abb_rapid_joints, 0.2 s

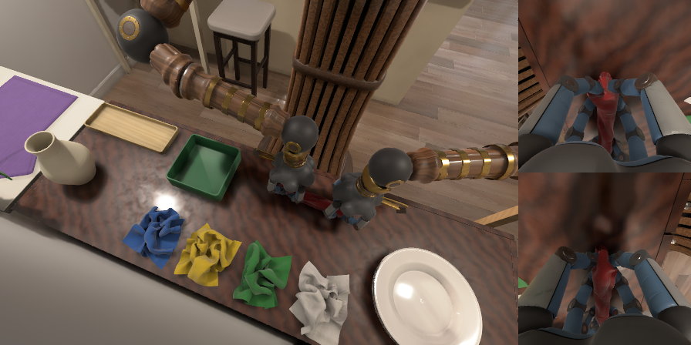R joints 35 61 -114 112 53 -79 -47, 480 -15 29, 0 4 -100, -68 73 3, 17, tips 0 -19 176, 14 1 175, 2 18 176, -18 -1 176. L joints 60 56 -115 117 49 -85 -71, 488 158 28, -1 -4 -100, 74 68 -3, 27, tips 0 21 175, 16 0 174, 4 -25 178, -27 3 179. Torso joints 452. Base. Camera 817 0 745, -44 -15 -88, -36 93 2
T_ROB_R: MoveAbsJ [35.2,60.7,-114.0,112.2,53.3,-79.2,-46.8], vmax, fine, tool0;
T_ROB_R: g_MoveTo 17.4;
T_ROB_R: Set_thumb [0.0,-18.5,175.9];
T_ROB_R: Set_index [14.4,1.2,174.7];
T_ROB_R: Set_middle [1.6,18.5,176.1];
T_ROB_R: Set_ring [-18.1,-0.6,176.2];
T_ROB_L: MoveAbsJ [59.8,55.7,-115.3,117.2,49.4,-84.8,-71.1], vmax, fine, tool0;
T_ROB_L: g_MoveTo 26.6;
T_ROB_L: Set_thumb [0.0,20.8,175.1];
T_ROB_L: Set_index [15.8,0.4,173.6];
T_ROB_L: Set_middle [4.0,-25.4,178.2];
T_ROB_L: Set_ring [-26.8,3.5,178.6];
Set_torso [452.5];
Set_base [0.0,0.0,0.0];

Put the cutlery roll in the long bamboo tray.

T_ROB_R: MoveAbsJ [35.3,61.2,-113.5,113.0,54.0,-80.0,-46.6], vmax, fine, tool0;
T_ROB_R: g_MoveTo 2.0;
T_ROB_R: Set_thumb [0.0,-14.2,173.6];
T_ROB_R: Set_index [8.2,0.3,171.3];
T_ROB_R: Set_middle [0.1,9.3,171.3];
T_ROB_R: Set_ring [-8.6,-0.2,171.5];
T_ROB_L: MoveAbsJ [60.1,56.2,-114.6,118.3,50.2,-85.5,-70.8], vmax, fine, tool0;
T_ROB_L: g_MoveTo 11.8;
T_ROB_L: Set_thumb [0.0,18.2,174.3];
T_ROB_L: Set_index [11.1,0.3,171.7];
T_ROB_L: Set_middle [0.2,-11.2,170.9];
T_ROB_L: Set_ring [-10.9,0.4,171.6];
Set_base [0.0,0.1,0.0];
